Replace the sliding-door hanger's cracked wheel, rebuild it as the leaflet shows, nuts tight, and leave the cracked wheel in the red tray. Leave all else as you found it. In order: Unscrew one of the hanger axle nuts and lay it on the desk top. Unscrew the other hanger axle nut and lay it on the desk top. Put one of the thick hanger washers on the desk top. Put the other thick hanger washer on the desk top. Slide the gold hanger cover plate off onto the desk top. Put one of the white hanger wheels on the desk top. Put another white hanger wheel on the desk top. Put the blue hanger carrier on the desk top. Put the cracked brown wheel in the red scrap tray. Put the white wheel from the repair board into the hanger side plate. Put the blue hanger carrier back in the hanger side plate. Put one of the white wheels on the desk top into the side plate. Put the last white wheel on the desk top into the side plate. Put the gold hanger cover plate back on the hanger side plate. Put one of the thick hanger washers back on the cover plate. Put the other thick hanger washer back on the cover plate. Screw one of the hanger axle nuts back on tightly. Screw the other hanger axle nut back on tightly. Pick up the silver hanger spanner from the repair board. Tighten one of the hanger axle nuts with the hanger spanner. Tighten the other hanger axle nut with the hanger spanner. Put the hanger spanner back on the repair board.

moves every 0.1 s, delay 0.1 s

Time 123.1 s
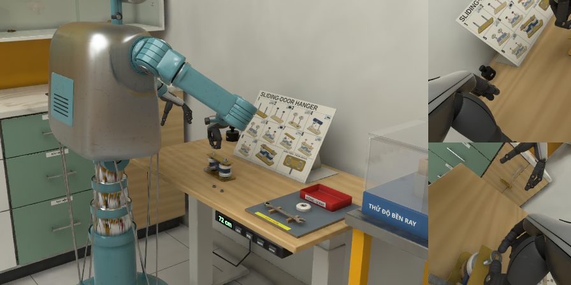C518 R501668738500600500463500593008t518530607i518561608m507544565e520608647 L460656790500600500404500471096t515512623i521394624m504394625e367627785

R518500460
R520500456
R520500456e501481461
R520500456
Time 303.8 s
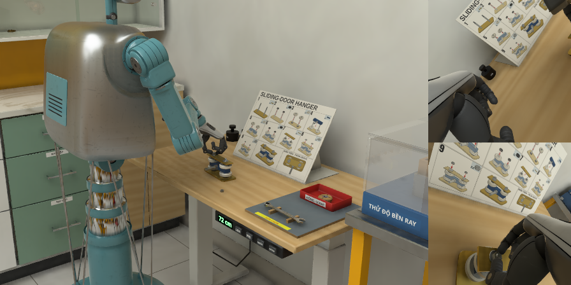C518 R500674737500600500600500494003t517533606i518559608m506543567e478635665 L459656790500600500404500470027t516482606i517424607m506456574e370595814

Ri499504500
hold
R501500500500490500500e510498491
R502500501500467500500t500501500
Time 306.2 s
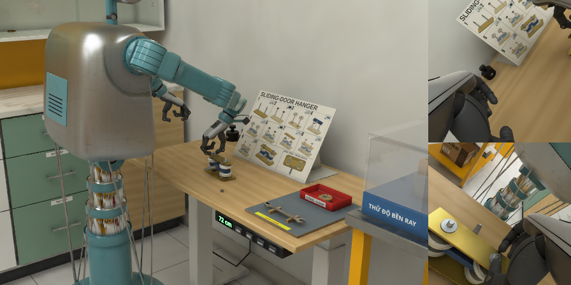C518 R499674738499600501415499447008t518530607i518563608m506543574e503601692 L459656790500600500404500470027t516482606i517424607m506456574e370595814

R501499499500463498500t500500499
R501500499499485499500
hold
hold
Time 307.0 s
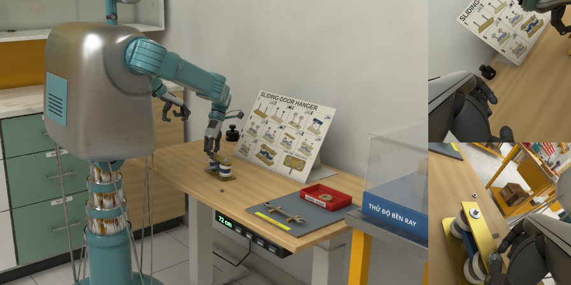C518 R499674738500600500456500410006t518531606i518561608m506543574e498598699 L459656790500600500404500470027t516482606i517424607m506456574e370595814

Ri500495500
Ri500495500
Rt500501499i500499499
Rt500504499i500499498m500501498
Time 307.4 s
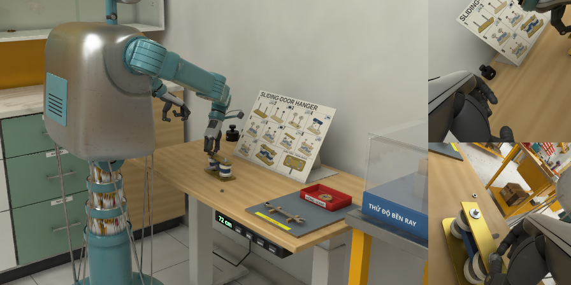C518 R499674738500600500456500410004t517531606i518556609m507543574e498598699 L459656790500600500404500470027t516482606i517424607m506456574e370595814

R500500501500503500500m500500497
R500500501500522500500i500497499m500500497
R500501502500544499500m500500497
R501501502500555499500m500500497e522505470
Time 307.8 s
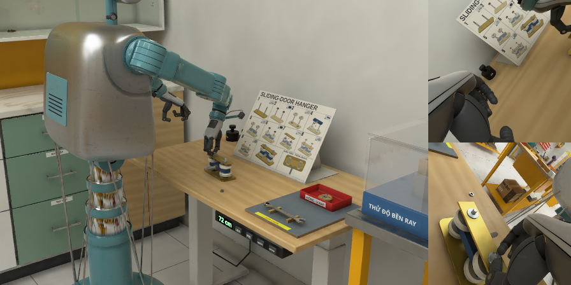C518 R499674738500600500444500417002t517533606i518557608m507543571e498599698 L459656790500600500404500470027t516482606i517424607m506456574e370595814

R501501501501558500500i501496498m500500497
R502501501501559500500m500500497
R502501500501559501500
R502501500501559501500e520509440
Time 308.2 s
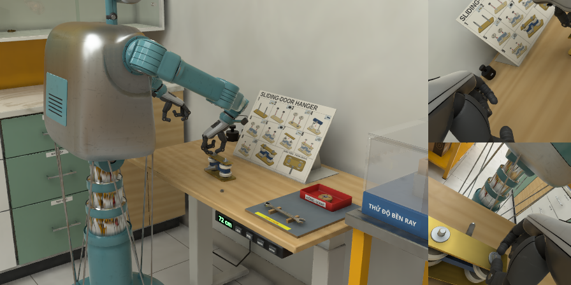C518 R500674739502600500401502485002t517533606i519557608m507543567e509602682 L459656790500600500404500470027t516482606i517424607m506456574e370595814

R502501499501559500500
R502501499501556500500
R501501498501552501500
R500501498501548501500e496511462
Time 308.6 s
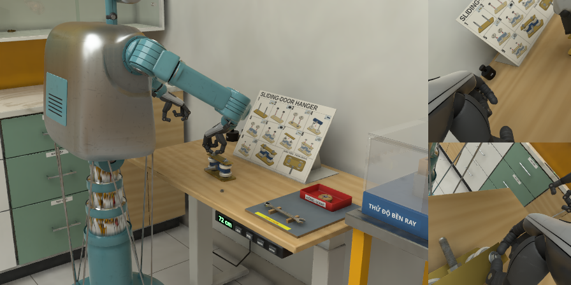C518 R501674739502600499423502564002t517534606i519557608m507544566e516605659 L459656790500600500404500470027t516482606i517424607m506456574e370595814

R500501498501545501500e489518468
R500501498501544500500
R499502498501546500500
R499501498501549500500
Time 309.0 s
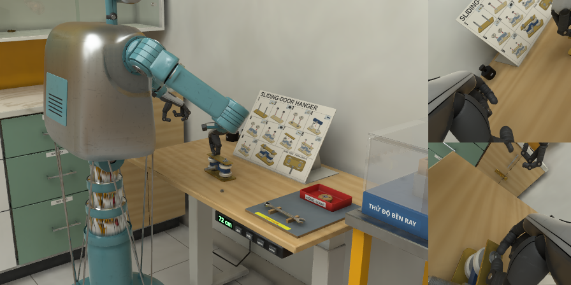C518 R501674739501600499480501598002t517534606i519557609m507544566e513611646 L459656790500600500404500470027t516482606i517424607m506456574e370595814

R499501498501552500500
R499501498501556499500
R499501498500559499500
R498501499500560499500
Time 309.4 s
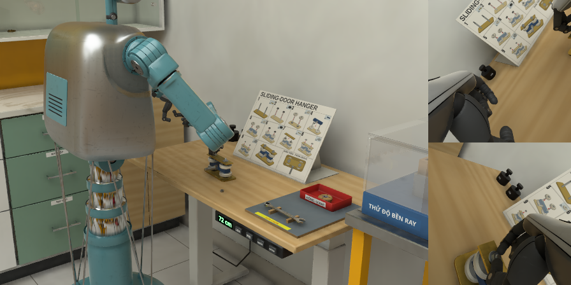C518 R501674738500600500553500585002t517534606i519557608m507544566e499625644 L459656790500600500404500470027t516482606i517424607m506456574e370595814

R498501499500559499500e457522542
R498501499500559499500
R498501499500546499500
R498501500499523499500
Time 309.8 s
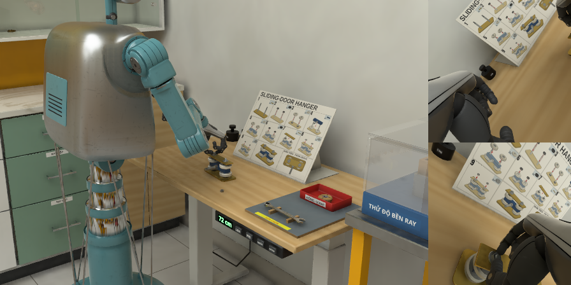C518 R501674737500600501599500515002t517533606i519557608m507544566e481635660 L459656790500600500404500470027t516482606i517424607m506456574e370595814

hold
R499501500499501500500
hold
hold
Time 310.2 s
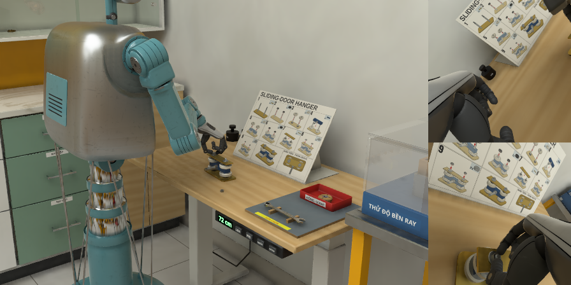C518 R501674737500600500600500494002t517534606i519557608m507544566e476635666 L459656790500600500404500470027t516482606i517424607m506456574e370595814

Ri500498499
Rt499500500i500499500
Rt500499500i500501500
Rt500498500i500502500
Rt500497500i500503500
Rt500496500i500503500
Ri499504500
Rt501500500
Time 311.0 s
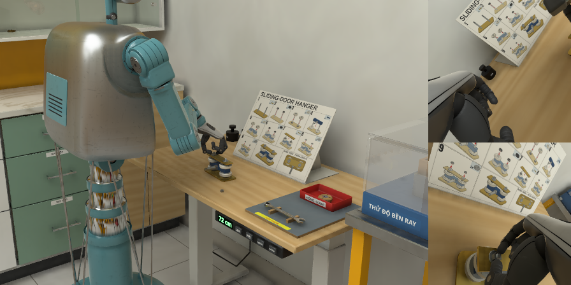C518 R500674737500600500600500494006t517531606i519560608m507544566e476635666 L459656790500600500404500470027t516482606i517424607m506456574e370595814

R501500501500489500500t500501500
R501500501500469500500i500502500m500500503e522497473
R502500501500455500500m500500505
R501500501500450500500i500500499m500500506
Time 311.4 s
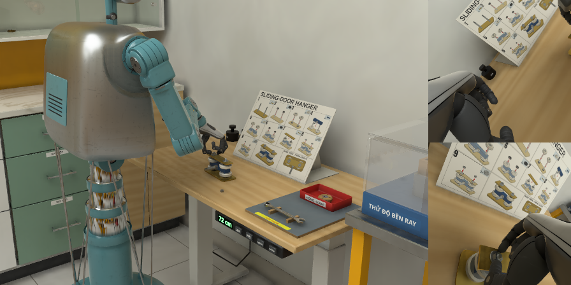C518 R501674738501600499599499514008t517530606i518563608m507543567e480635661 L459656790500600500404500470027t516482606i517424607m506456574e370595814

R500500501500450501500t501500500m500500505e538481463
R500499501500450501500
R501499501500449501500
R500499502501449501500
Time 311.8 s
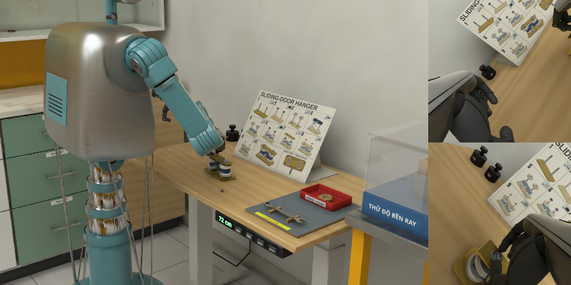C518 R501675738501600499564500576008t518530606i518564608m507543573e496628647 L459656790500600500404500470027t516482606i517424607m506456574e370595814

R500500502501450501500
R500500501500451501500
R501499501500453501500
R501498501500455501500e523469521
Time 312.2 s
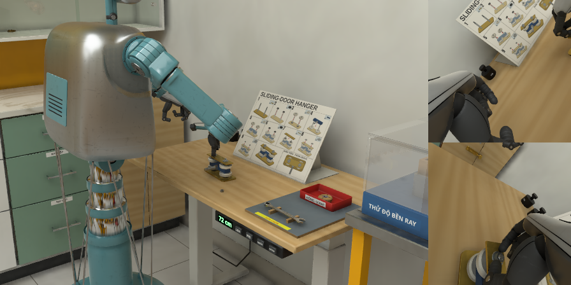C518 R500675738502600499496501600008t518530606i518564608m507543574e510615644 L459656790500600500404500470027t516482606i517424607m506456574e370595814

R501498502500460501500
R501498502501476501500
R500499501500491501500
hold
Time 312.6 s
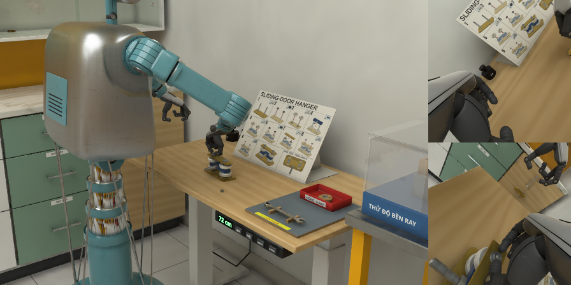C518 R501674739501600500446500584008t518530606i518564608m507543574e516606651 L459656790500600500404500470027t516482606i517424607m506456574e370595814

hold
Rt500503500i501497500
Rt500505500i501495500
hold
Ri500495500
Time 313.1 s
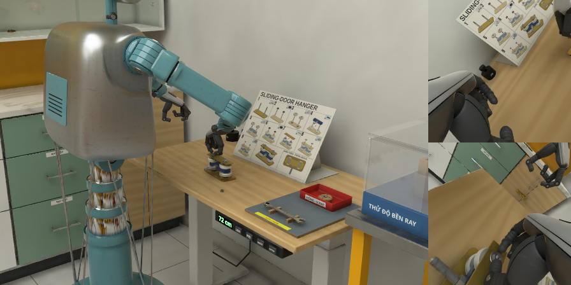C518 R501674739501600500445501583005t518532606i518561608m507543574e516606652 L459656790500600500404500470027t516482606i517424607m506456574e370595814

Rt500497500i500495500
Rt500498500i499500500
Rt500501499i500499499m500500499
Ri500499498m500500497
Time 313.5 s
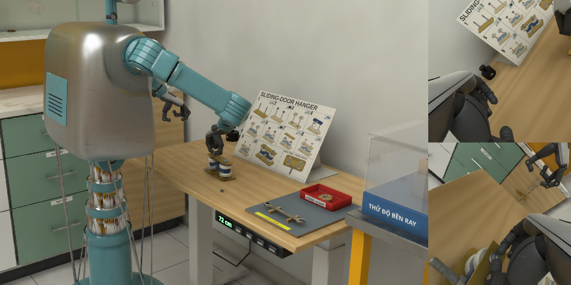C518 R500674739501600500445501583004t518532606i518557608m507543574e516606652 L459656790500600500404500470027t516482606i517424607m506456574e370595814

R500501500500504500500t500503499i500497499
R499501500500522501500m500500497e490515484
R500501499500540501500m500500497e476533473
R500502498500548501500m500500497
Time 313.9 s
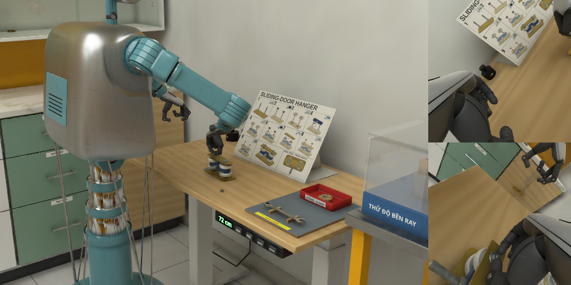C518 R501674739500600499456501590002t518533606i518557608m507543571e514608649 L459656790500600500404500470027t516482606i517424607m506456574e370594814

R500502498500550500500m500500497e468534484
R500501499500551499500i501497498
R500501499500552499500
R500501499500553499500
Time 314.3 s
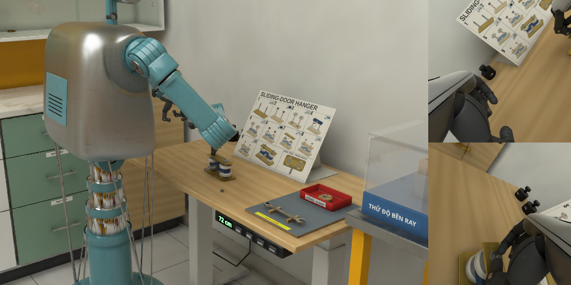C518 R501674738499600499525501597002t517534606i518558608m507543567e501623642 L459656790500600500404500470027t516482606i517424607m506456574e370595814

R500501499500551499500
R499501499500534499500
R499501500500514499500
hold
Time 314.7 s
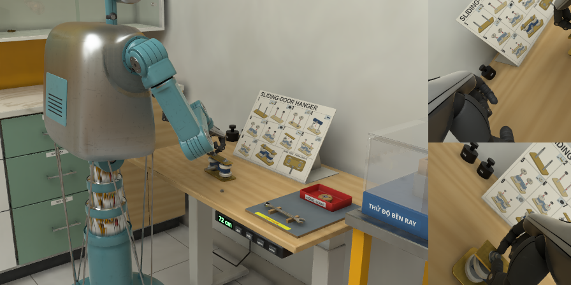C518 R501674738499600500579500561002t516534606i519558608m507543567e486634649 L459656790500600500404500470027t516482606i517424607m506456574e370595814

hold
Ri500497499
Rt501501500i500499500
Rt500499500i500501500
hold
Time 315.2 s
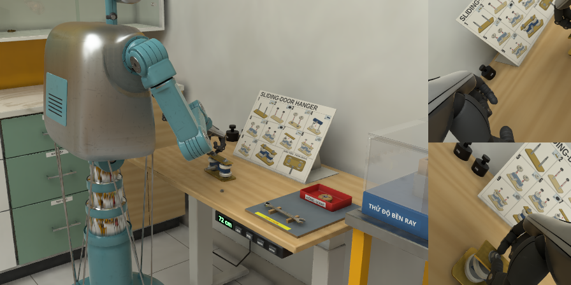C518 R501674737500600500581500559002t516533606i519558608m507543567e485634650 L459656790500600500404500470027t516482606i517424607m506456574e370595814

Rt500497500i500502500
Rt500497501i500503500
Rt500495500i500505500
Rt500497500i499505500m500500502
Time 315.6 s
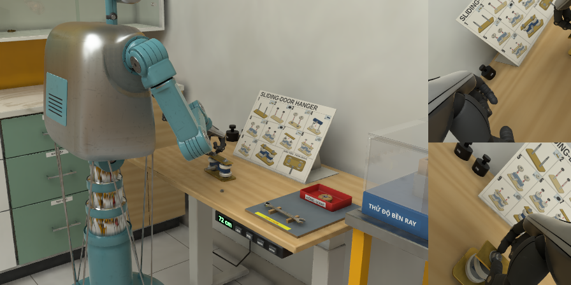C518 R501674738500600500581500559007t516530607i519561608m507543567e485634650 L459656790500600500404500470027t516482606i517424607m506456574e370595814

Rt501499500i499503500m500500504
Rm500500505
R500499500t501501500m499500505
R500489500
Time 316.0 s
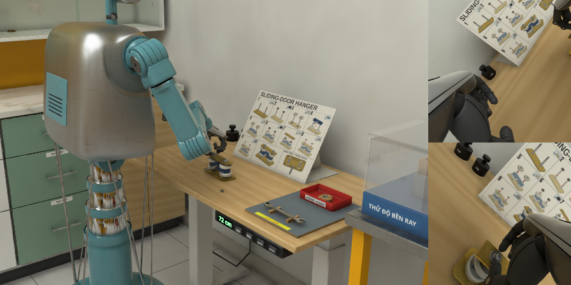C518 R501674738500600500581500559011t517528607i518565608m507543571e485634650 L459656790500600500404500470027t516482606i517424607m506456574e370595814

R500478500
R500482500
R500493500m500500501
hold
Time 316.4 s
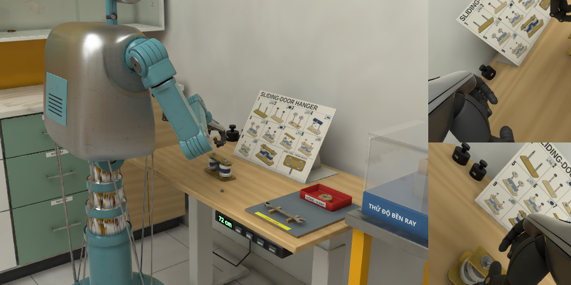C518 R501668737500600500581500559010t517529607i518565608m506543573e486633651 L459656790500600500404500470027t516482606i517424607m506456574e370595814

hold
hold
R503500480500485501500e517490468
R506500459500469500500e530477438
R507500448500462500500e533464427
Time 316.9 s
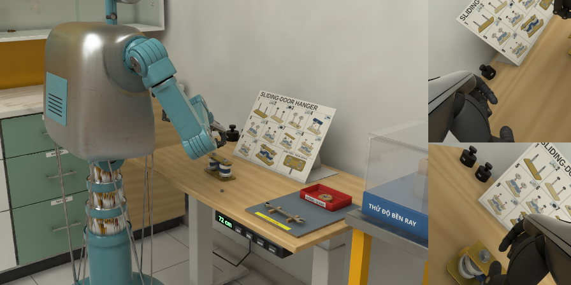C518 R502668732500600500572500570010t517529606i518565608m506543574e489632646 L459656791500600500404500470027t516482606i517424607m506456574e370595814

R505500449500462501500e530455432
R505500450500462501500
R505500450500462501500
R506500449500462501500
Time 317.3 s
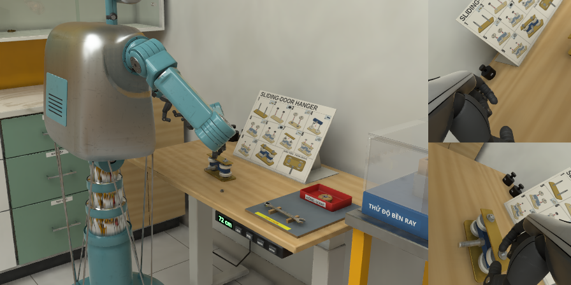C518 R504668711500600499524500597010t517529606i518565608m506543574e502614618 L459656790500600500404500470027t516482606i517424607m506456574e370595814

R506501452500464501500
R506513461501471501500
R505528471501479501500
R503540483500488501500e500508506
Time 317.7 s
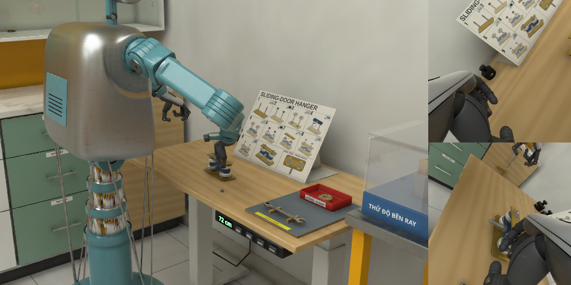C518 R506672693500600500477500597010t517529606i518565608m506543574e507595605 L459656790500600500404500470027t516482606i517424607m506456574e370595814

R501544494e499518512
R500531499
hold
R500502499
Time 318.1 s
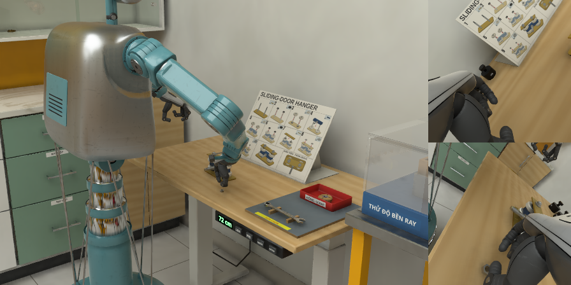C518 R507687690499600500470500595010t517529606i518565608m506543574e507600608 L459656790500600500404500470027t516482606i517424607m506456574e370595814

hold
hold
R502505496500495499500
R504511491500490499500
R504514493500492500500
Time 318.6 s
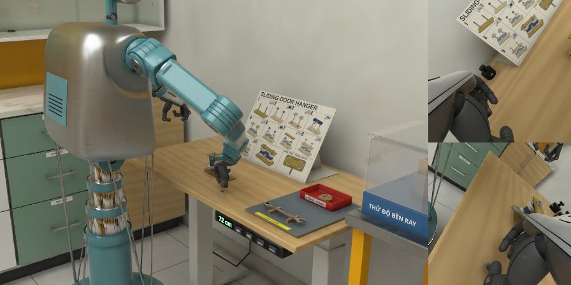C518 R507687689500600500468500595010t517529606i518565608m506543574e507600609 L459656790500600500404500470027t516482606i517424607m506456574e370595814

R501513497500496500500
R500508499
R500503500
hold
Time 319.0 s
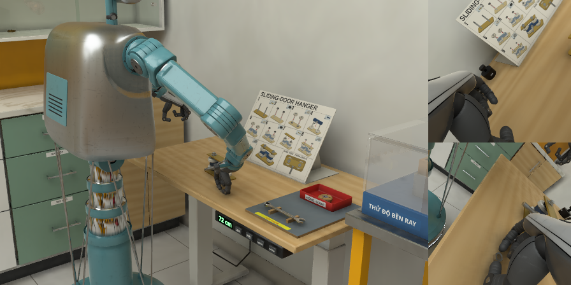C518 R508692687500600500460500592010t517529606i518565607m506543574e506603610 L459656790500600500404500470027t516482606i517424607m506456574e370595814

R500501500
Rt500502500i500498501
Rt500505500i500496501
hold
Ri500495500
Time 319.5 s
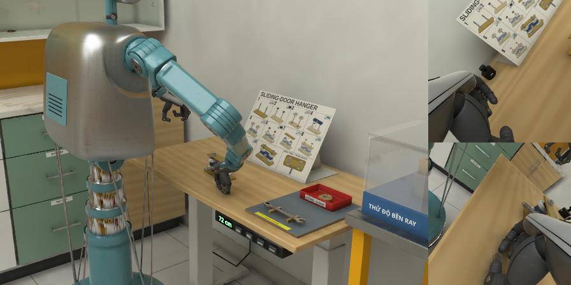C518 R508692688500600500460500592006t517532607i518562608m506543574e506603610 L459656790500600500404500470027t516482606i517424607m506456574e370595814

Rt500502500i500495500
Ri500495500
Rt500498500i500499500
Rt500500498i500498498m500500499
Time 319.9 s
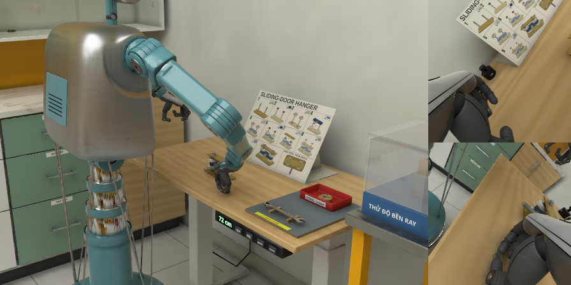C518 R508692688500600500460500592002t517534607i518559608m506543574e506603610 L459656790500600500404500470027t516482606i517424607m506456574e370595814

Rt501503497i501497497m500500497
Rt501505497i501496498
Ri501496499m500500497
R500497500t500504499m500500497
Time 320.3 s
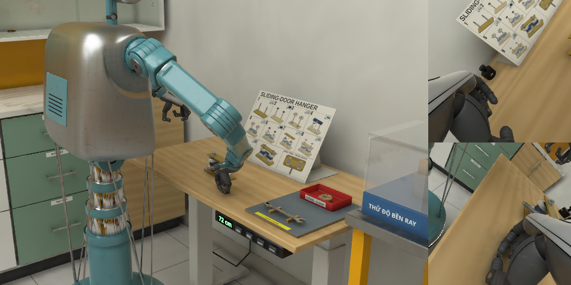C518 R508693687500600500460500592002t518534605i519558607m506543571e506603610 L459656790500600500404500470027t516482606i517424607m506456574e370595814

R500494500i500495499m500500497
R500487500t500505499m500500497
R500482500i501494498m500500497
R500487500
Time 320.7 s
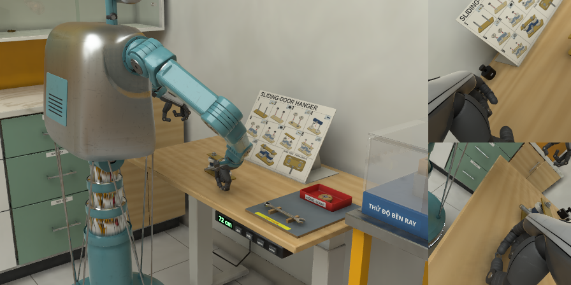C518 R508689687500600500460500592001t518534606i518558608m506543568e506601609 L459656790500600500404500470027t516482606i517424607m506456574e370595814

Rt501506497i501494497m500500497
hold
hold
Rm500501498
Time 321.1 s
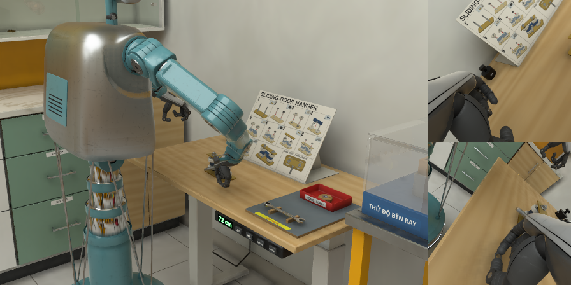C518 R508686687500600500460500592001t518534606i518558608m506543565e507599608 L459656790500600500404500470027t516482606i517424607m506456574e370595814

R500497500
R500481500
R501463501500499500500
R501458506500490500500
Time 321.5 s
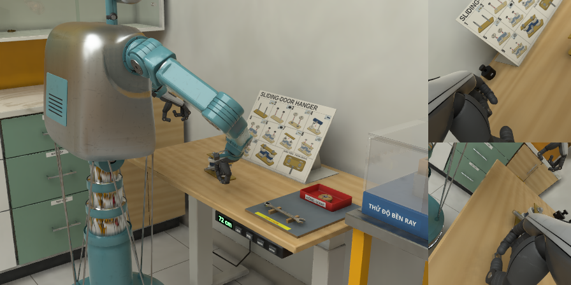C518 R508681687500600500460500592002t518534606i518558608m506544563e507598607 L459656790500600500404500470027t516482606i517424607m506456574e370595814

R500464512500479500500
R501477518500469501500
R502490522500462501500e517515540
R502497524500459500500
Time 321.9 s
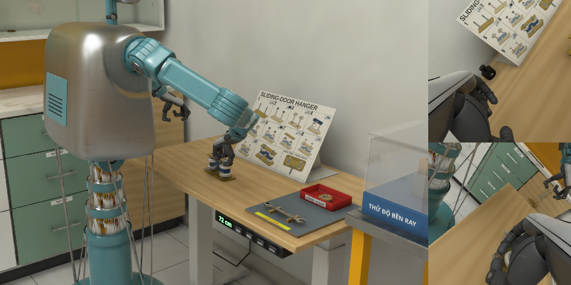C518 R509668693500600500432500573002t518534606i518558608m506544563e511595611 L459656790500600500404500470027t516482606i517424607m506456574e370595814

R502500524499458500500
R501500523499458500500
R501500523500459500500
R502500523500459499500
